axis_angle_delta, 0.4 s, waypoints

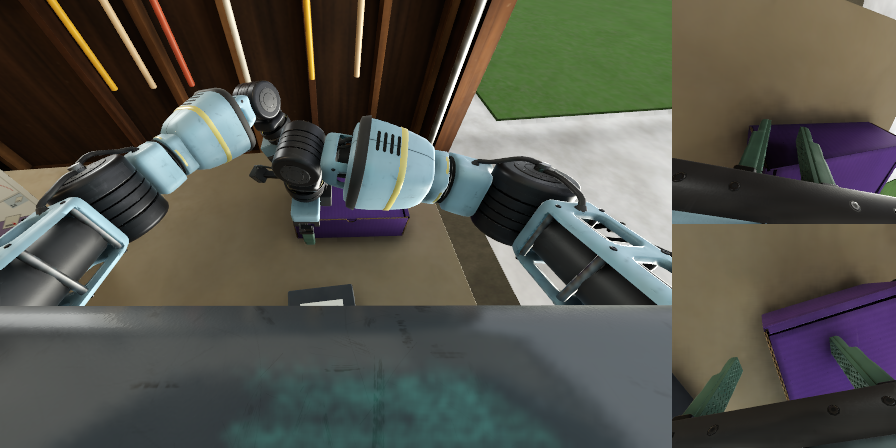R 455 53 938, 18 1 -98, 98 0 18, 101. L 621 73 914, 1 -40 -91, -1 -91 40, 30. Base. Head 0 56. Camera 123 0 1399, 56 0 -83, 0 -100 0

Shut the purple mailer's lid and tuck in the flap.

right position: -0.2 0.0 2.4; rotation: 0.00 1.00 0.07 0.5; gripper: 10.0
left position: 0.0 0.0 0.0
base: 0.1 0.0 0.0
head: 0.1 0.0
